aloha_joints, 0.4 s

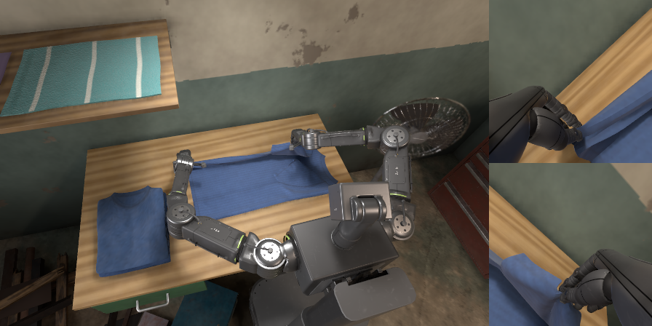R joints 107 31 -116 102 54 -61 88, 603 -94 144, 14 -1 -99, 99 -4 14, 0, tips 11 36 105, 19 43 106, 1 43 106, -11 38 102, -24 40 92. L joints 86 56 -103 69 76 -29 23, 673 395 63, 17 -1 -99, -98 4 -17, 0, tips 13 -34 105, 19 -44 106, 2 -40 106, -11 -38 102, -24 -40 92. Torso joints 684. Base. Camera -166 370 1202, 55 -16 -82, -26 -97 2
[1.494, 0.972, -1.794, 1.207, 1.332, -0.498, 0.400, 0.00, 0.013, -0.034, 0.105, 0.019, -0.044, 0.106, 0.002, -0.040, 0.106, -0.011, -0.038, 0.102, -0.024, -0.040, 0.092, 1.876, 0.535, -2.018, 1.774, 0.934, -1.070, 1.544, 0.00, 0.011, 0.036, 0.105, 0.019, 0.043, 0.106, 0.001, 0.043, 0.106, -0.011, 0.038, 0.102, -0.024, 0.040, 0.092, 0.684, 0.000, 0.000, 0.000]

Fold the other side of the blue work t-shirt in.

[1.484, 0.932, -1.781, 1.140, 1.377, -0.495, 0.348, 0.01, 0.017, -0.065, 0.087, 0.015, -0.024, 0.096, 0.005, -0.032, 0.101, -0.011, -0.038, 0.102, -0.024, -0.040, 0.092, 1.876, 0.535, -2.018, 1.775, 0.934, -1.071, 1.544, 0.00, 0.017, 0.070, 0.087, 0.015, 0.024, 0.097, 0.004, 0.034, 0.101, -0.011, 0.039, 0.102, -0.024, 0.040, 0.092, 0.684, -0.009, 0.001, 0.000]
